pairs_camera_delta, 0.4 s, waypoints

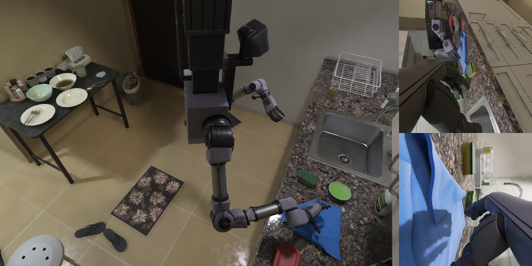R 588 421 1234, 72 61 32, 36 -73 58, 96, tips 15 -12 123, 26 105 124, 5 106 125, -16 106 122, -40 102 103. L 480 -105 1554, 74 54 39, 17 -72 68, 60, tips 15 -9 124, 24 -84 125, 5 -84 125, -14 -85 122, -36 -85 110. Base. Camera 1392, 0 -69 -73

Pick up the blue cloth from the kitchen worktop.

R: position x=-1 y=+17 z=+17 rotation rx=-0.1 ry=-0.1 rz=+0.1 thumb thumb_x=+0 thumb_y=+0 thumb_z=+0 index index_x=+0 index_y=+0 index_z=+0 | L: position x=+0 y=+0 z=+0 grip=+1 thumb thumb_x=+0 thumb_y=+0 thumb_z=+0 index index_x=+0 index_y=+0 index_z=+0 middle middle_x=+0 middle_y=+0 middle_z=+0 ring ring_x=+0 ring_y=+0 ring_z=+0 little little_x=+0 little_y=+1 little_z=+0 | base forward=+0 left=+0 turn_left=+0.0
